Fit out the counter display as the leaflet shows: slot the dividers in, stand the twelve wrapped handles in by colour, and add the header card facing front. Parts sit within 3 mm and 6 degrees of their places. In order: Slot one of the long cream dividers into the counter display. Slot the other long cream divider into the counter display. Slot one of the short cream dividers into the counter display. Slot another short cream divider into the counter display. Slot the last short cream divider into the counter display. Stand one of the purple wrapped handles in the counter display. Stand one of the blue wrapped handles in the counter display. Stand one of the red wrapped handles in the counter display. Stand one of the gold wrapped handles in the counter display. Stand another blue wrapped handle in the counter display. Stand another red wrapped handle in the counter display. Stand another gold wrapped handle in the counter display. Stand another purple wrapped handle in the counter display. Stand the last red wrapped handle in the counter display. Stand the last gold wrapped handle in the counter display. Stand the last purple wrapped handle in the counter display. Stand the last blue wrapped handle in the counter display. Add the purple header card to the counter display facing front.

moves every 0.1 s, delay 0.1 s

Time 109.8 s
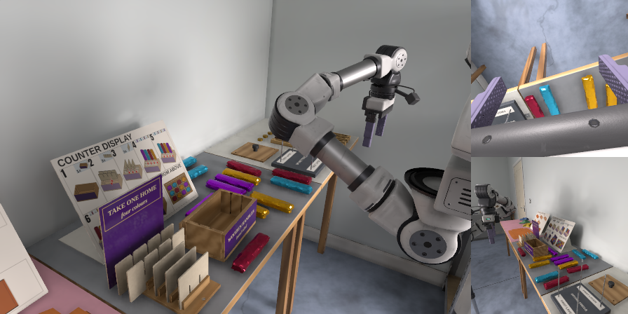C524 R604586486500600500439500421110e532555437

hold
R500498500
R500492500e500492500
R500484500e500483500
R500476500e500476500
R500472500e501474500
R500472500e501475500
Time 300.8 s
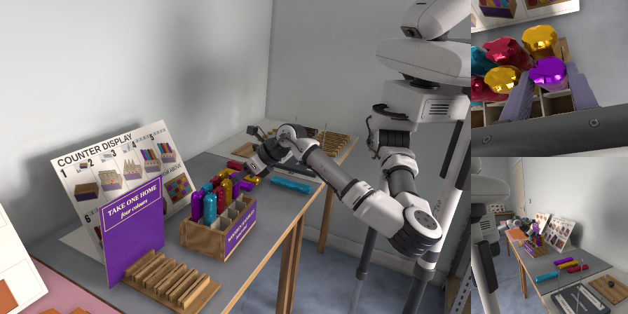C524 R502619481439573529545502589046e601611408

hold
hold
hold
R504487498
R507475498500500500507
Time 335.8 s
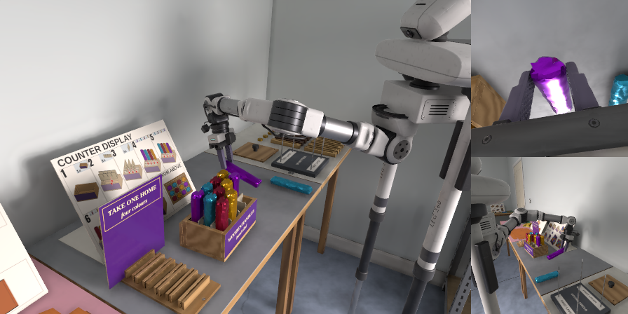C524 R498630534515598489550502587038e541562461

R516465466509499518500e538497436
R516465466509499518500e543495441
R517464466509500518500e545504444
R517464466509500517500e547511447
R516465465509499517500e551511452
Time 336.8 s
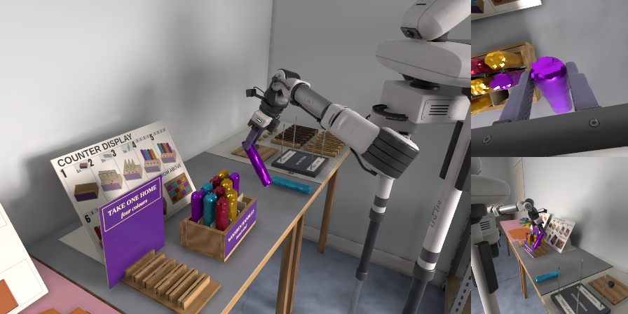C524 R514597498455587520546503589038e591571411

R503487459510500518500e557549479
R500489458510500518500
R499490458509500517500
R498492459509499517500
R497494461509499516500
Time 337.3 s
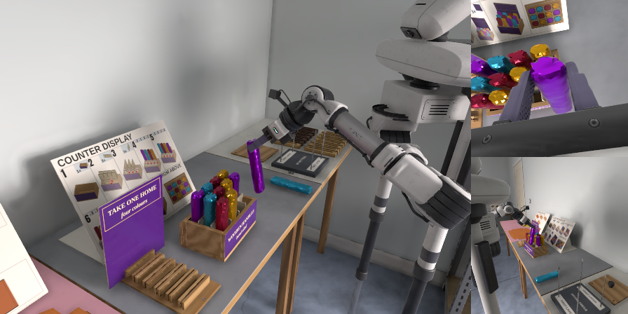C524 R514591477432565533545502589038e617597405

R493501467507500512500
R489508475504500507500
R491509486502500503500
hold
hold
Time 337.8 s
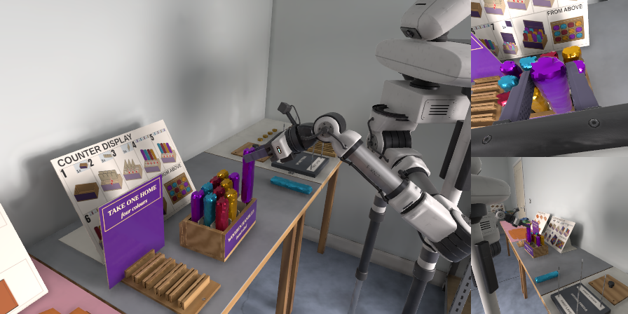C524 R510592464423550539545501589038e624613407

R500499501
hold
R494502502
R485506504500500498500
R481510505499500497500
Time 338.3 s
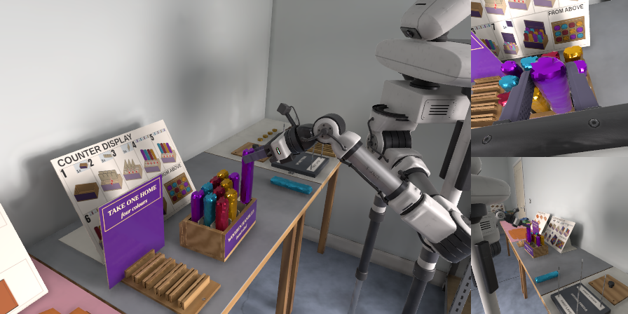C524 R509593465423550539545500589038e621612407

R486512503499500497500
R494511501499500498500
R498508500
R498506501
R497505502
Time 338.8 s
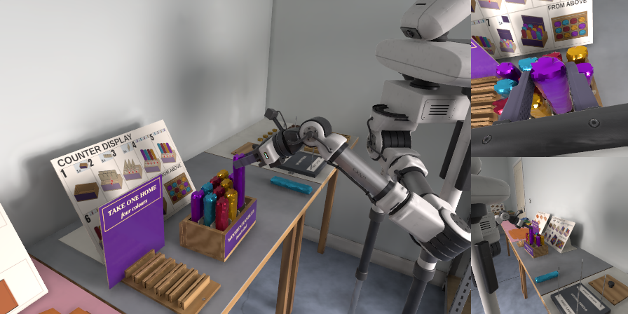C524 R504598466425554538545500589038e618611407

R496504502
R495505502
R497506501500500501500
R500507500501500502500
R505511499501500503500
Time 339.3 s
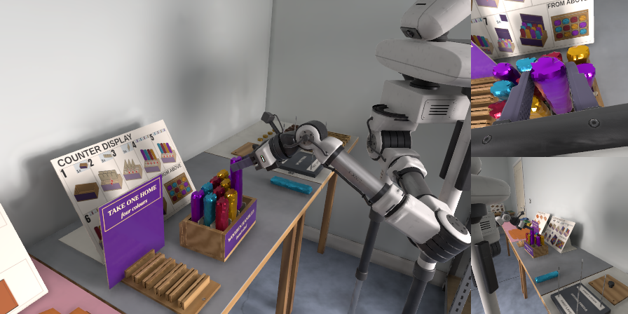C524 R502600467424553538545500589038e617614407

R509518499500500503500
R509517499499500503500
R505510500
R502503500
hold
